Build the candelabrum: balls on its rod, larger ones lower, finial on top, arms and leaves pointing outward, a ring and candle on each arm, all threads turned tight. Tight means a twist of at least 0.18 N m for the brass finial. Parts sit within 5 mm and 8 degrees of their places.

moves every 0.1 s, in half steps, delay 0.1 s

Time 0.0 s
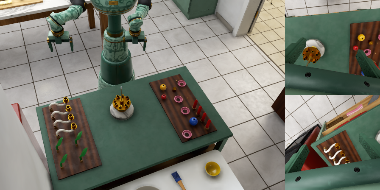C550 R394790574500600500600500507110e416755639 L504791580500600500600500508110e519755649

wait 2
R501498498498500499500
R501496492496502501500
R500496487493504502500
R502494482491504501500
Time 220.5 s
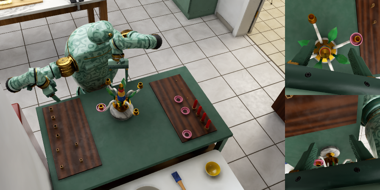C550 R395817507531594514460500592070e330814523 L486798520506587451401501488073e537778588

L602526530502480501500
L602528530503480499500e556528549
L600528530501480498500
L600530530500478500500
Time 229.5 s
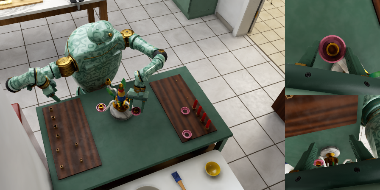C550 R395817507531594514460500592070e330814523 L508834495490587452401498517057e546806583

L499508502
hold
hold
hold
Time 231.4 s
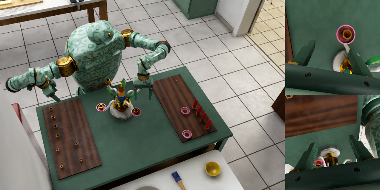C550 R395817507531594514460500592070e330814523 L520821509503590457401498488073e551795593

L576528572515438505500e529506541
L575528574515438507500
L575528574517438507500
L573528574514440509500
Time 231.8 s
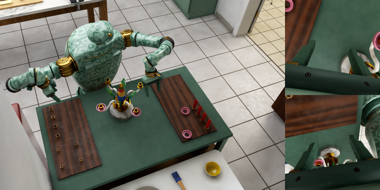C550 R395817507531594514460500592070e330814523 L537827525516595472417498444073e558795603

L571530575513438511500
L569536572511438512500
L565540571508438513500
L564542571508438513500
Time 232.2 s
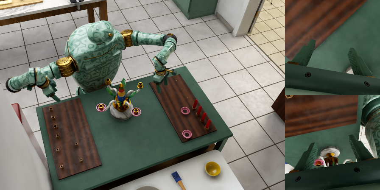C550 R395817507531594514460500592070e330814523 L550832538518597486446498416073e564798614

L564542571508438513500
L562544568504440514500
L561544566501440515500
L561542566500444513500
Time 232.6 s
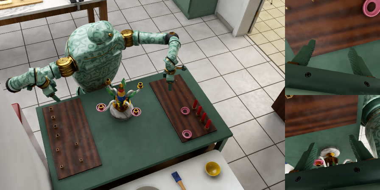C550 R395817507531594514460500592070e330814523 L566843555509600499495499400073e568805627

L560542563501452511500
L550536554499466508500
L538526539499482504500
L524516524
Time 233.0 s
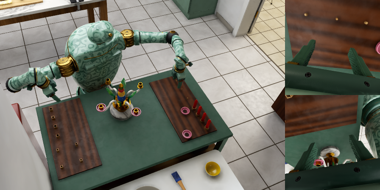C550 R395817507531594514460500592070e330814523 L578852568500600500531500405073e570812639

L509506511
hold
hold
hold
hold
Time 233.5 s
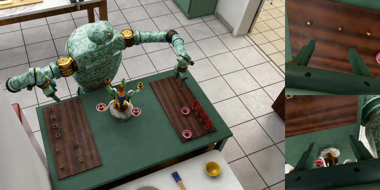C550 R395817507531594514460500592070e330814523 L582854572500600500533500406073e570813642

L498498499
hold
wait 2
B500503497
B500511487
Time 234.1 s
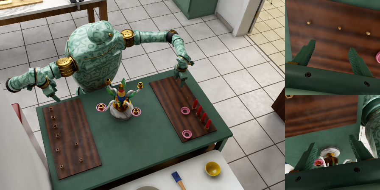C550 R395817507531594514460500592070e330814523 L582854571500600500533500406073e570813642

B501522473
B502534459
B503544447
B504551438
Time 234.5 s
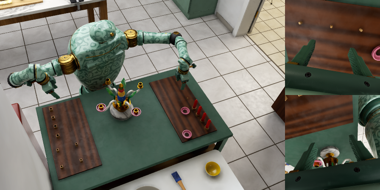C550 R393817515532594511467500594070e330814536 L584854565500600500526500403073e578813636

B505555432
B505558429
L500500500 B505559429
B505556432
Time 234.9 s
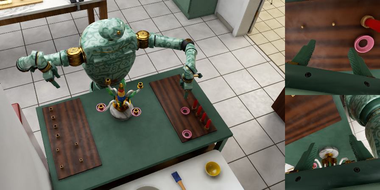C550 R392817536534594504487500599070e334814569 L589854546500600500506500400073e598813617

B504551438
B503544447
B502535458
B501524471
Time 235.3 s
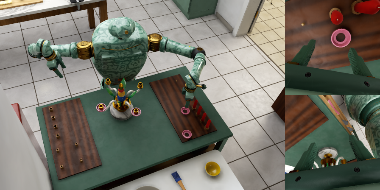C550 R395817555534594498506500600070e345814599 L591854529500600500487500401073e612813597

B501512486
hold
hold
hold
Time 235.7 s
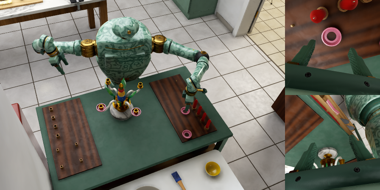C550 R397817560534594496511500599070e349814607 L591854523500600500482500402073e616813590

hold
hold
hold
hold
L496502499
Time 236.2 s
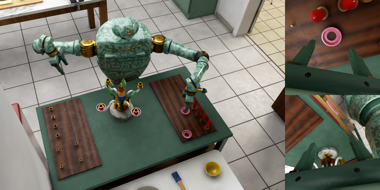C550 R397817560534594496511500599070e349814607 L591854523500600500482500402073e616813590

L495508496
L495516496
L499518497
L500512500
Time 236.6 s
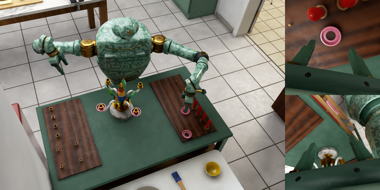C550 R397817560534594496511500599070e349814607 L590856523500600500482500402073e616814590

hold
hold
hold
L503518505
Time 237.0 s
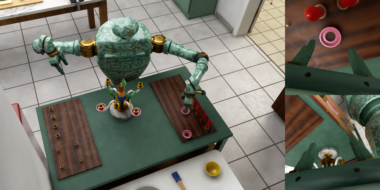C550 R397817560534594496511500599070e349814607 L590858522500600500482500402073e616814590

L505538510
L503548509
L503546505
L501540503500502500500
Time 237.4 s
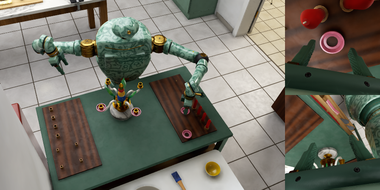C550 R397817560534594496511500599070e349814607 L590865524500600500482500402073e616818591

L501532503
L501518503
hold
hold
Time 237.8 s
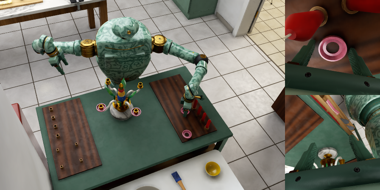C550 R397817560534594496511500599070e349814607 L591872524500600500481500402073e617821592

L499498502500500500460
L499498502500500500460
L500500500500500500460
L500500500500500500490
